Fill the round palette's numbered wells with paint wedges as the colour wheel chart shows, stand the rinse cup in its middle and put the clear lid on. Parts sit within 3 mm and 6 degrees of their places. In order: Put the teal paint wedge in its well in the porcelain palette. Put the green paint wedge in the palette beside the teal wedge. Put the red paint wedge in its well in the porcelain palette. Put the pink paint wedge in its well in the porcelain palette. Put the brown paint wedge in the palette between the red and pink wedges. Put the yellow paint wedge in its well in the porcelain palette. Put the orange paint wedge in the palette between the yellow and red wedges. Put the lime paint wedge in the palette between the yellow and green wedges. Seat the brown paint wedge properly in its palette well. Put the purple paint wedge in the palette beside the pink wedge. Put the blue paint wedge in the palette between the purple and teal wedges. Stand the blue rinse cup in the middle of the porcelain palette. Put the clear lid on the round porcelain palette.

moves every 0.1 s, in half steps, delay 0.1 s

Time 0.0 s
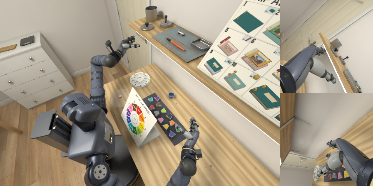C551 R547669330467495594591525533096t515488623i521606624m504606625r487607622l472604602e494712229 L484608447595495531531499405096t515512623i521394624m504394625r487393622l472396602e400651458

hold
R499498493496500498500
R499494483491498492500
R497484463480494486500
R496476440466490479500
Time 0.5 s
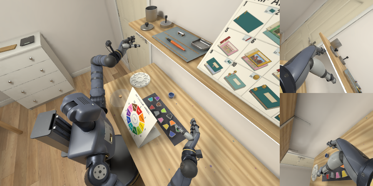C551 R547668327465504594592523533096t515488623i521606624m504606625r487607622l472604602e494709227 L484609447595495531531499405096t515512623i521394624m504394625r487393622l472396602e400651458

R494468419456490470500
R490462406449490465500
R489460401443490464500
R488460403442490463500
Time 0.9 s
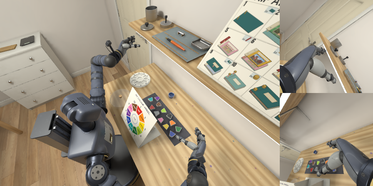C551 R546663310464540584593513533096t515488623i521606624m504606625r487607622l472604602e495698222 L484608447595495531531499405096t515512623i521394624m504394625r487393622l472396602e400651458

R489464410445494463500
R488468418451496468500
R489476438461498476500
R495486460474500485500
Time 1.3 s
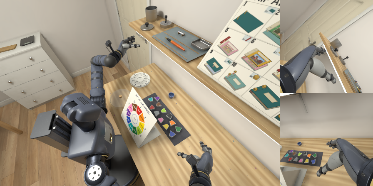C551 R544657288477578558594502534096t515488623i521606624m504606625r487607622l472604602e493681217 L484608447595495531531499405096t515512623i521394624m504394625r487393622l472396602e400651458

R499494480488500492500
hold
R500498500499500498500
hold
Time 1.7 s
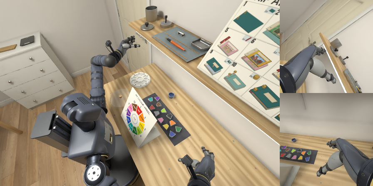C551 R544656286480582554594500534096t515488623i521606624m504606625r487607622l472604602e493680217 L484609447595496531531499405096t515512623i521394624m504394625r487393622l472396602e400651458

hold
hold
hold
R500494500 L500494500
R500486500e500484500 L500484500e500484500
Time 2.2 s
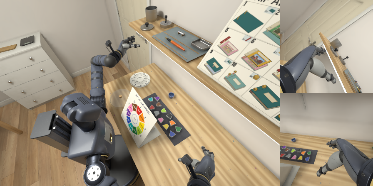C551 R544656286481582554594500534096t515488623i521606624m504606625r487607622l472604602e493679217 L484608447595496531531499405096t515512623i521394624m504394625r487393622l472396602e400650458

R500474500e499472498 L499474498e500472500
R499466498e499464498 L499466498e500464500
R499458498e501460502 L498458501e500460500
R500450500e503452503 L500450500e502452499
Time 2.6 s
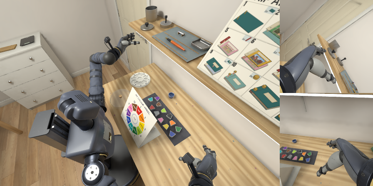C551 R544650286481582554594500534096t515488623i521606624m504606625r487607622l472604602e493674217 L484602447595496531531499405096t515512623i521394624m504394625r487393622l472396602e400645458

R500446500e504448505 L500446500e500450497
R500454500e501456502 L500454500e499456498
R498460501e500460500 L500460500e500460500
R500460500e500460500 L500460500e500460500
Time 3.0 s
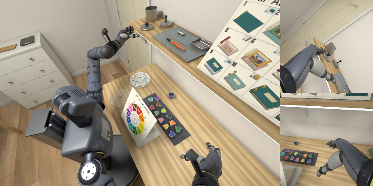C551 R544638286481582554594500534096t515488623i521606624m504606625r487607622l472604602e493662218 L484590447595496531531499405096t515512623i521394624m504394625r487393622l472396602e400633458

R500460500e500460500 L500462500e500462500
R500462500e500462500 L499462498e500464500
R500464500e501464502 L500462500e500464500
R500462500e501464502 L500462500e500462500
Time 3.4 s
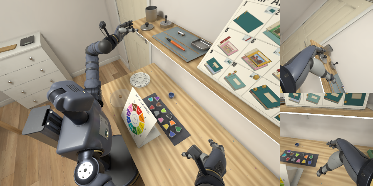C551 R544630286481582554594500534096t515488623i521606624m504606625r487607622l472604602e493654218 L484582447595496531531499405096t515512623i521394624m504394625r487393622l472396602e400625458

R500462500e500462500 L500464500e500462500
R500462500e499460498 L498464501e500464500
R500464500e500462500 L498462501e500464500
R500464500e500464500 L500462500e500462500
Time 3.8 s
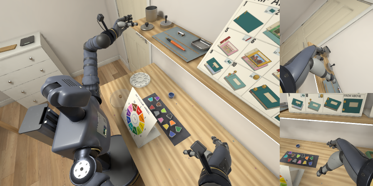C551 R544623286481582554594500534096t515488623i521606624m504606625r487607622l472604602e493648218 L484575447595496531531499405096t515512623i521394624m504394625r487393622l472396602e400619458

R500462500e500460500 L500460500e500460500
R499460498e499460498 L499462498e500462500
R497464500e500462500 L499464498e500464500
R498464501e501464502 L500464500e500464500
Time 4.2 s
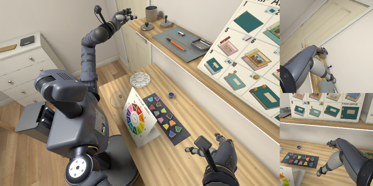C551 R544615286481582554594500534096t515488623i521606624m504606625r487607622l472604602e493639217 L484567447595496531531499405096t515512623i521394624m504394625r487393622l472396602e400610458

R500462500e501462502 L500462500e500462500
R500460500e501460502 L500462500e500462500
R500464500e500462500 L500464500e501464502
R500464500e500462500 L500462500e501462502
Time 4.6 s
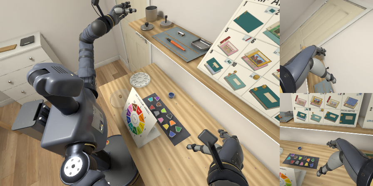C551 R544606286481582554594500534096t515488623i521606624m504606625r487607622l472604602e493629218 L484558447595496531531499405096t515512623i521394624m504394625r487393622l472396602e400601458

R500462500e499460498 L500462500e498460501
R500464500e497460497 L500466500e498462501
R500474500e496468495 L500474500e500470503
R500484500e497482497 L500484500e500482503
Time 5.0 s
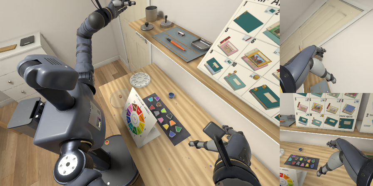C551 R544599286481582554594500534096t515488623i521606624m504606625r487607622l472604602e493623217 L484551447595495531531499405096t515512623i521394624m504394625r487393622l472396602e400594458

hold
L500498500
hold
hold
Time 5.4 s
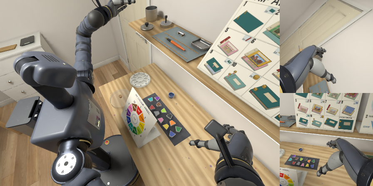C551 R544598286481582554594500534096t515488623i521606624m504606625r487607622l472604602e493621217 L484550447595496531531499405096t515512623i521394624m504394625r487393622l472396602e400592458

hold
Lm500502500
Li498500500m500519499r500511501l500502501
Li496500500m500544485r500542494l502524507
Li495500500m502554462r502563467l506554496
Lm502539457r503549448l507560468
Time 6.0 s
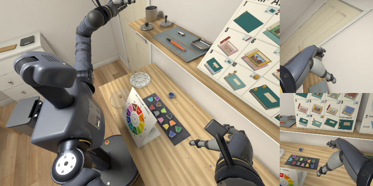C551 R544598286481582554594500534096t515488623i521606624m504606625r487607622l472604602e493621217 L484550447595496531531499405091t515512623i519395624m504418622r487411622l472403606e400592458

Li498500500m502516470l505537455
Ll501510466
Lm500501494l500500486
Lt500499500i500501500m500500496r500500495l500499494
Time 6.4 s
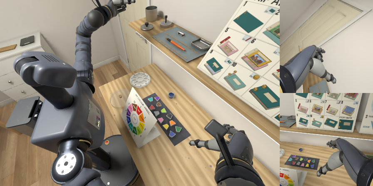C551 R544598286481582554594500534096t515488623i521606624m504606625r487607622l472604602e493621217 L484550447595496531531499405072t515512623i515395624m506456578r490460571l479462564e400592458

L500500500498502501500t500491501i500509501m500500497
L499498498500506503500t500486501i500512501
L496500498499516508500t500485501i500515501
L495504497499524514500t500487500i500514500
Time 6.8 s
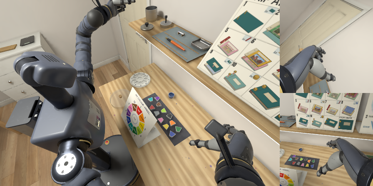C551 R544598286481582554594500534096t515488623i521606624m504606625r487607622l472604602e493621217 L484550446596497528528499404055t515501624i515406625m506456574r490460566l479461560e399594459

L490510495497532518500t500487500i500513500
L492518494497538521500t500493500i500505500
L492528494498540523500t501480498i501518498m500500497r500499498l500499498
L495534494501540523500t500499500i500503500m501500500r500499500l500499500
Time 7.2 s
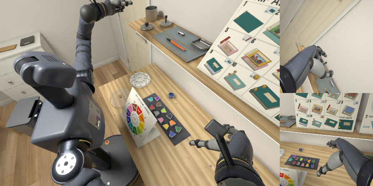C551 R544598286481582554594500534096t515488623i521606624m504606625r487607622l472604602e493621217 L483553445599510507507499400035t515488624i515419625m506456574r490460566l479461560e396600460

L496544493501542523500t501485498i501516498m500500499r500500499l500500499
L498550494502542524500t499506501i499493501m500500502r500500501l500500501
L496556495504540523500
L498562494507540523500m500500501
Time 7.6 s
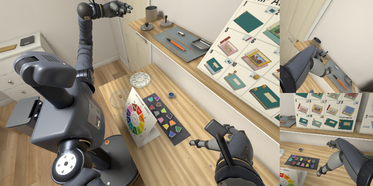C551 R544598286481582554594500534096t515488623i521606624m504606625r487607622l472604602e493621217 L481562442594527477477498403018t516477624i516431625m506456573r490460565l478461559e394613462

L501568492508540522500t500503500
L502574490510540523500
L502580490514542522500
L504582489517542520500
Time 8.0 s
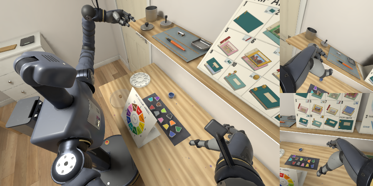C551 R544598286481582554594500534096t515488623i521606624m504606625r487607622l472604602e493621217 L481578439577543454450497414031t515484625i515422626m506456574r490460566l478461560e394625463

L505586488520540517500
L507588486520540514500e491544492
R499500498 L508592485522540513500e487540490
L507594484525540510500
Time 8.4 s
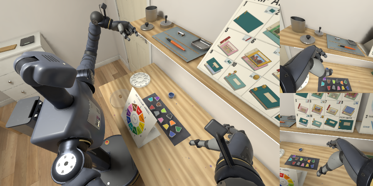C551 R544598286481582554594500534096t515488623i521606624m504606625r487607622l472604602e493621217 L481597436554559440426499433031t515484625i515421626m506456574r490460566l478461560e393636461

L509596479528540508500
L510598478528538505500
L512598480528538502500
L512600480528538499500
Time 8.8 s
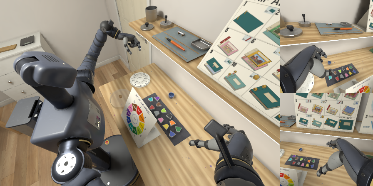C551 R544598286481582554594500534096t515488623i521606624m504606625r487607622l472604602e493621217 L482621431530575441408506461031t515484625i515421626m506456574r490460566l478461560e391646458

L513602478530536498500
L512602477530536495500e485524486
L513600478529536494500
L513600478527536495500
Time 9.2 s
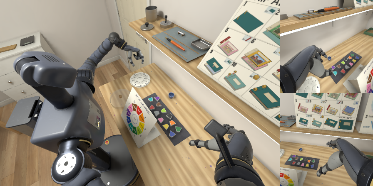C551 R544598286481582554594500534096t515488623i521606624m504606625r487607622l472604602e493621217 L485644427516587453401513490031t515484625i515421626m506456574r490460566l478461560e388652455

L513598478529534494500
L516598479529534494500
L516596479528534492500
L516594481528534492500
